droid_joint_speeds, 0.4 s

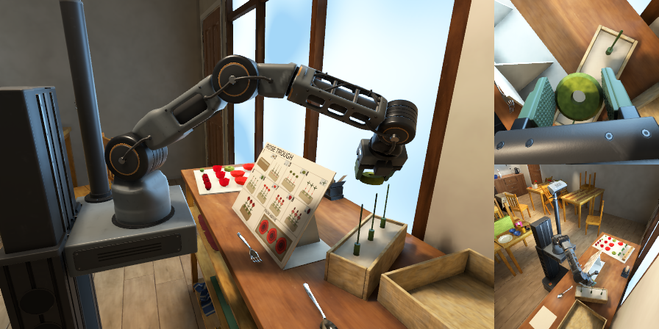R joints 31 49 61 41 77 75, 620 -197 272, 30 57 -77, 88 -48 -1, 57. Torso joints 577. Base. Camera 75 -744 500, 33 90 -28, 94 -35 0

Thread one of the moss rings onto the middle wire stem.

[0.12, 0.36, -0.53, -0.04, 0.25, -0.06, 0.50, 0.000, 0.000, 0.000, 0.000]
